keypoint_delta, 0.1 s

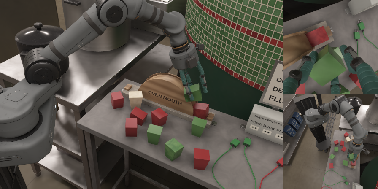R 240 637 843, 40 91 -10, 90 -41 -15, 57. Base. Camera 819, 2 62 79, 100 -3 0

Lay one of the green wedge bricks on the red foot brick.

R537532529519493490488495465 B500500500
